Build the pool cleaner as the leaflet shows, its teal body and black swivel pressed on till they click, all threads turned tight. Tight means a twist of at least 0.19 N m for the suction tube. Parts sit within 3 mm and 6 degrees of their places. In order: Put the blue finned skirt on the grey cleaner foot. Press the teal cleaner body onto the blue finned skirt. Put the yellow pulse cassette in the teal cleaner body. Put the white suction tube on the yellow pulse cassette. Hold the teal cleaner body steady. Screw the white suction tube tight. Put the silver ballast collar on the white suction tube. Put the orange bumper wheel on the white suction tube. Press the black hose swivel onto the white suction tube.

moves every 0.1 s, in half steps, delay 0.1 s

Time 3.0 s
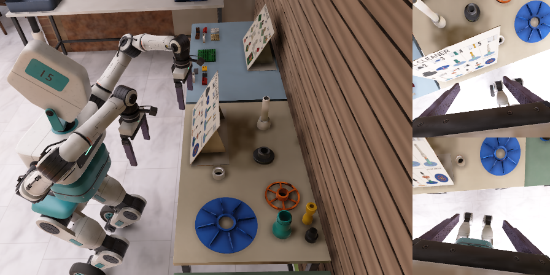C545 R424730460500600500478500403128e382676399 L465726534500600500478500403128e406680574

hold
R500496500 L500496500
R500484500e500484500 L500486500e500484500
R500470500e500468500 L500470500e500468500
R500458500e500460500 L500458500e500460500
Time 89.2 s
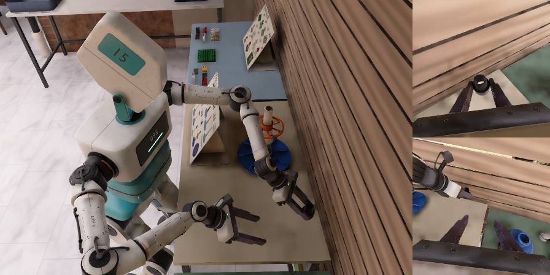C545 R532753385578562509512500401076e425693331 L584776415565570471460500409047e522703506

L473414557502502500500
L473414557
L473414557
L473414555500500502500
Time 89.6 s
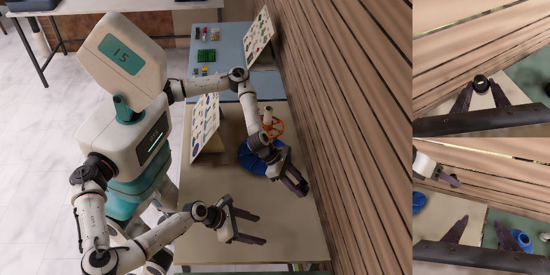C545 R532753385578562509512500401076e425693331 L577754429565570471459500409047e522692522

L473414555500502502500
L471416558
L472416560
L475420555
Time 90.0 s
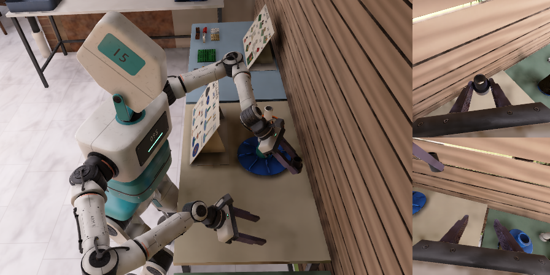C545 R532753385578562509512500401076e425693331 L571735442564570470458500409047e517684537

L476428549
L483444540500502500500
L488460526e482486525
L494480513
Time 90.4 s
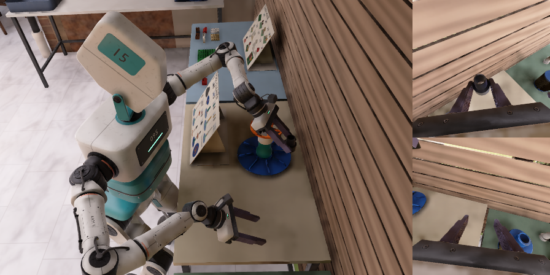C545 R532753385578562509512500401076e425693331 L566720453564570469457500410047e511680547

hold
hold
hold
hold
L500500500 B500500501
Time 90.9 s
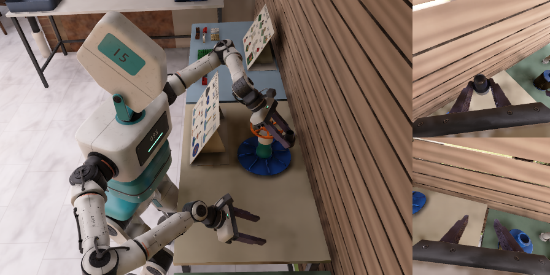C545 R532753385578562509512500401076e425693331 L565717455564570469457500410047e510678549

B500500509
B500500524
R500500502 L501500504 B500500540
R501500504 B500500553
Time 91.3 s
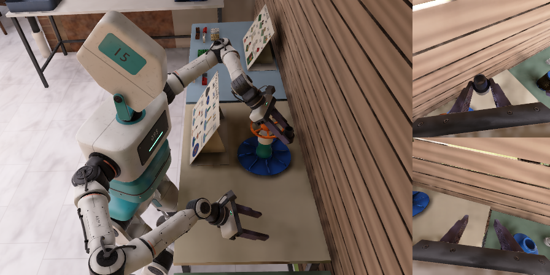C545 R535753389577562512515500401076e429693331 L565717459565571472460500408047e507678552

B500500562
R502500502 L500500502 B500500566
B500500565
B500500560
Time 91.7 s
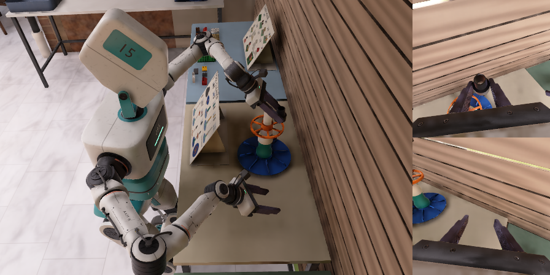C545 R547753418573562528536500407076e454693337 L562718493569570485480500402047e489679569

B500500550
R498500498 L498500498502498500500 B500500537
L501500496 B500500521
R499500496
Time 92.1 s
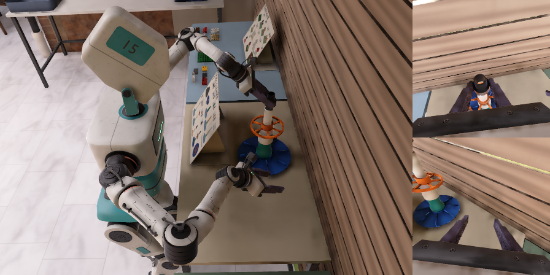C545 R552753437569562537548500412076e473693346 L556718514571571496494500400047e471679580

L501500496
hold
hold
hold
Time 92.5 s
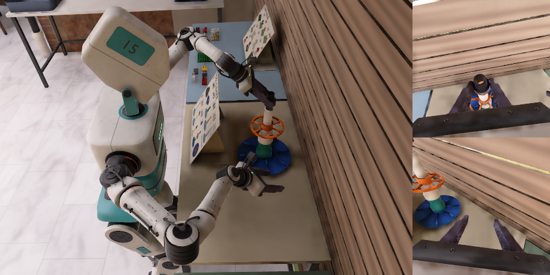C545 R552753437568562538548500412076e474693346 L557718513571571497495501400047e471678580

R485502511500498500500
R469506528500496498500
R462516555500492498500
R463526578502490498500
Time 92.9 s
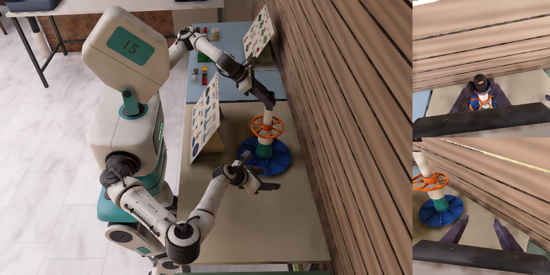C545 R549754440568562539550500413076e474694347 L557718513571571497495501400047e471678580

R466532593503488497500
R466534599503486497500
R474536601503486497500
R486538601503486497509e544532573
